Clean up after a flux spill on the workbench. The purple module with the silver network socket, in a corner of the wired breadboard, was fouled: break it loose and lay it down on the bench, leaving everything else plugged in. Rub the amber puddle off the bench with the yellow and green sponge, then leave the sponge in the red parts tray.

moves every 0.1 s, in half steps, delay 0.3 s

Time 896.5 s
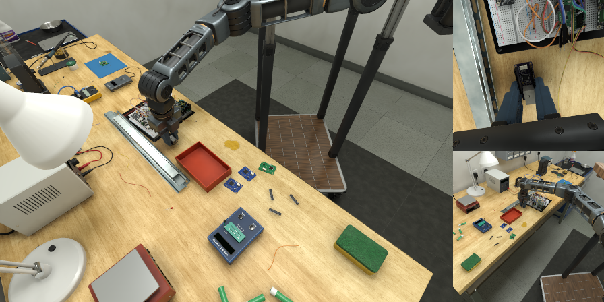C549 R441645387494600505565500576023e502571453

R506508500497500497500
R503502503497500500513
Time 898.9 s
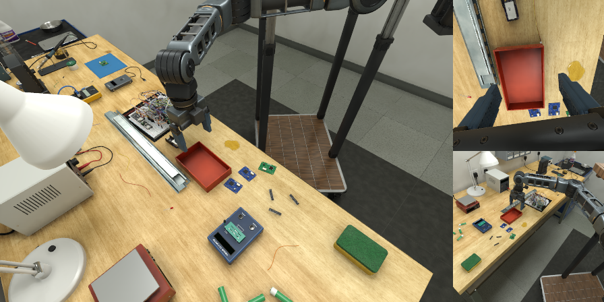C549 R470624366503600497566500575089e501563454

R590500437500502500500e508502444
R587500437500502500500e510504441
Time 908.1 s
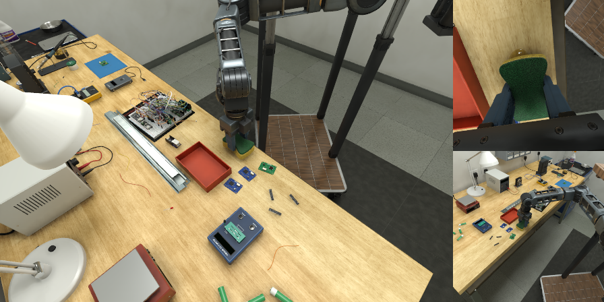C549 R499643378500600500573501568045e502571468

R504496501
hold
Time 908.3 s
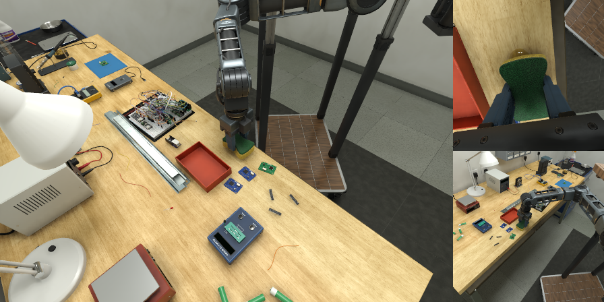C549 R499642378499600500573501568045e502570468

hold
hold
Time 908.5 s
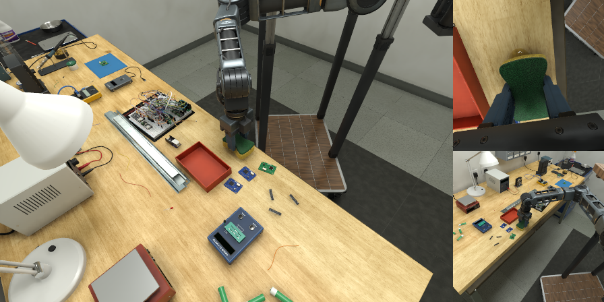C549 R499642378499600500573501568045e502570468

R502510501
R502522501501500498500
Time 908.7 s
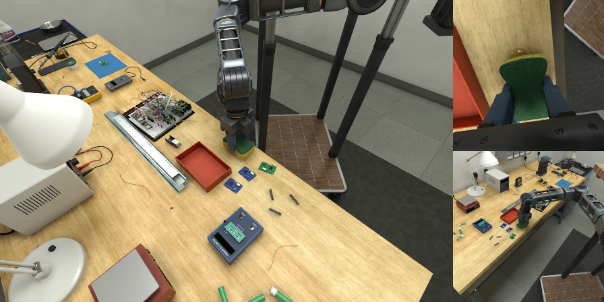C549 R499642378499600500573501568045e502570468

R502522501
R499516504
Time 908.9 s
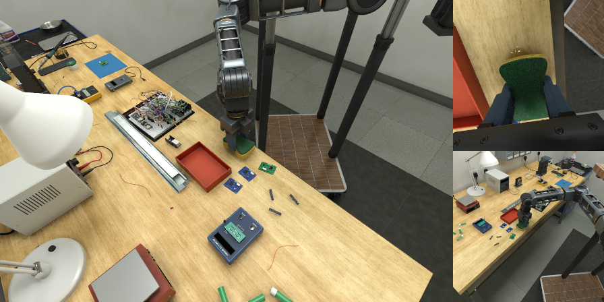C549 R499643378499600500573501568045e502570468

R489512509e501500508
R475508518
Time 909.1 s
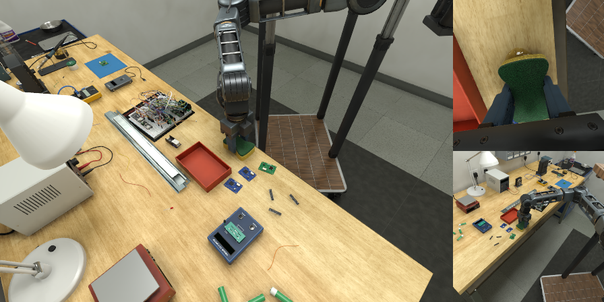C549 R499645378500600500573500568045e502572467

R462506533500502500500
R457506545
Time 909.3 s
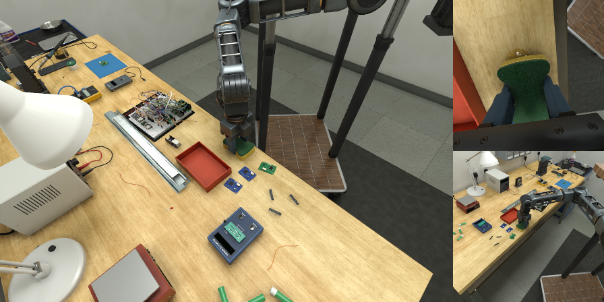C549 R499646378500600500573500568045e502573467

R467504548
R482504540
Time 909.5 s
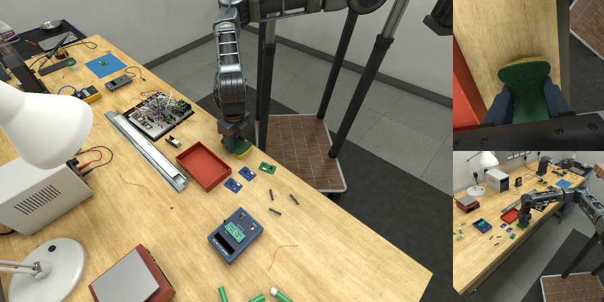C549 R496646380501600500573500568045e502572468

R503504521
R523504501
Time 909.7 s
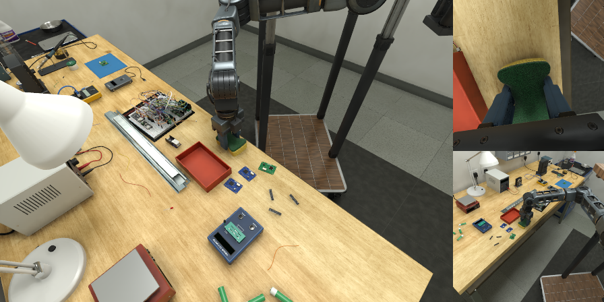C549 R491646385501600500574500568045e502572474

R538504480
R546504463e495502462
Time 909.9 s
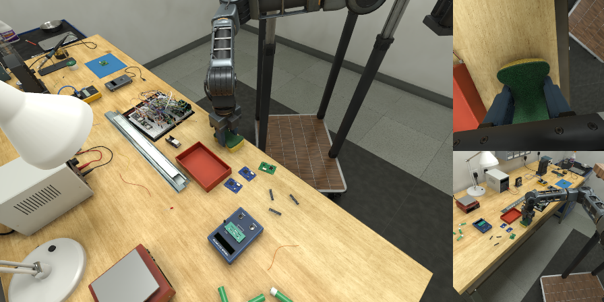C549 R490646387501600499574500568045e503572475

R538504458
R520504467
